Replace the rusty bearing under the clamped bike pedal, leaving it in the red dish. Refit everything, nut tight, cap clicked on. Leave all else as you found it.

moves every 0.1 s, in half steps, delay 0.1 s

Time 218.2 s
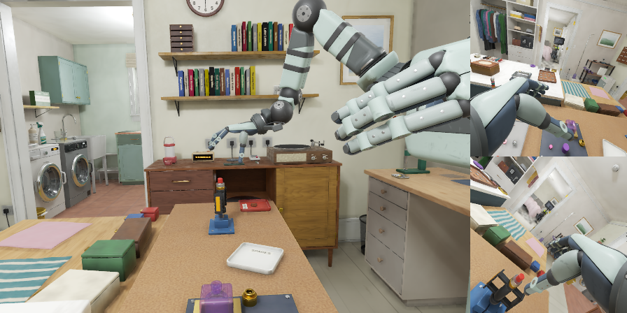C508 R495528456456590491410456501081t513490604i517588605m503587606r490585603e554434454 L534502311459548577589504545081t513510603i518411604m503411605r489410602e637494256

Rr500504499
hold
hold
hold
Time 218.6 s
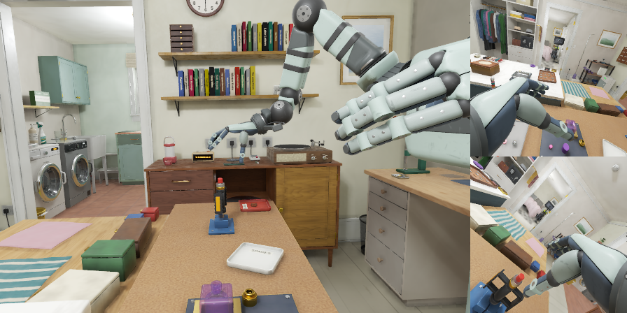C508 R495528456456590491410456501081t513490603i517586605m503590606r489590602e554434454 L534502311459548577589504545081t513510603i518411604m503411605r489410602e637494256

hold
hold
hold
hold
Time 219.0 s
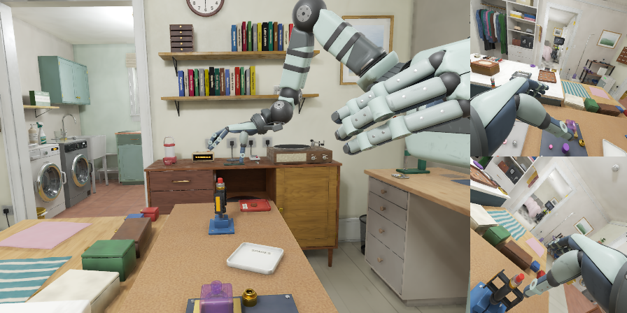C508 R495528456456590491410456501081t513490603i517586605m503590606r489590602e554434454 L534502311459548577589504545081t513510603i518411604m503411605r489410602e637494256

done
